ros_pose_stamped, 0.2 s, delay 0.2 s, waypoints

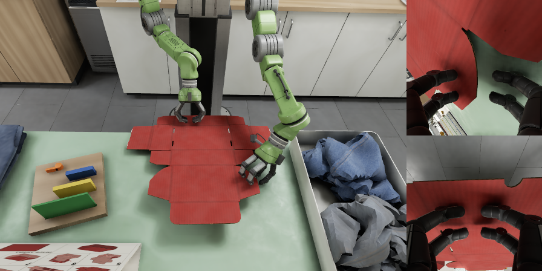R 437 -54 791, 53 1 -85, -2 100 0, 21, tips 19 -20 129, 18 17 129, -18 17 129, -18 -17 129. L 738 157 838, 47 -45 -76, -35 69 -63, 47, tips 18 32 131, 18 -31 131, -18 -31 131, -18 31 131. Base. Camera 1146 -26 1590, -62 3 -78, 1 100 3
right_pose: {position: {x: 0.4373, y: -0.0545, z: 0.7909}, orientation: {x: -0.009, y: 0.961, z: 0.003, w: 0.276}}
right_gripper: {position: 0.0209}
right_thumb: {thumb_x: 0.0187, thumb_y: -0.0199, thumb_z: 0.1294}
right_index: {index_x: 0.0184, index_y: 0.0170, index_z: 0.1290}
right_middle: {middle_x: -0.0184, middle_y: 0.0170, middle_z: 0.1290}
right_ring: {ring_x: -0.0184, ring_y: -0.0169, ring_z: 0.1290}
left_pose: {position: {x: 0.7385, y: 0.1571, z: 0.8377}, orientation: {x: -0.253, y: 0.903, z: -0.300, w: 0.176}}
left_gripper: {position: 0.0474}
left_thumb: {thumb_x: 0.0184, thumb_y: 0.0322, thumb_z: 0.1311}
left_index: {index_x: 0.0184, index_y: -0.0312, index_z: 0.1308}
left_middle: {middle_x: -0.0184, middle_y: -0.0312, middle_z: 0.1308}
left_ring: {ring_x: -0.0184, ring_y: 0.0312, ring_z: 0.1307}
base: {forward: 0.0000, left: 0.0000, turn_left: 0.000}

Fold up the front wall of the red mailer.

right_pose: {position: {x: 0.4406, y: -0.0549, z: 0.7947}, orientation: {x: -0.010, y: 0.961, z: 0.003, w: 0.276}}
right_gripper: {position: 0.0263}
right_thumb: {thumb_x: 0.0187, thumb_y: -0.0213, thumb_z: 0.1305}
right_index: {index_x: 0.0184, index_y: 0.0206, index_z: 0.1305}
right_middle: {middle_x: -0.0184, middle_y: 0.0206, middle_z: 0.1305}
right_ring: {ring_x: -0.0184, ring_y: -0.0210, ring_z: 0.1306}
left_pose: {position: {x: 0.7543, y: 0.1133, z: 0.8480}, orientation: {x: -0.209, y: 0.871, z: -0.393, w: 0.208}}
left_gripper: {position: 0.0476}
left_thumb: {thumb_x: 0.0184, thumb_y: 0.0323, thumb_z: 0.1311}
left_index: {index_x: 0.0184, index_y: -0.0317, index_z: 0.1312}
left_middle: {middle_x: -0.0184, middle_y: -0.0317, middle_z: 0.1312}
left_ring: {ring_x: -0.0184, ring_y: 0.0318, ring_z: 0.1309}
base: {forward: 0.0007, left: 0.0000, turn_left: 0.000}
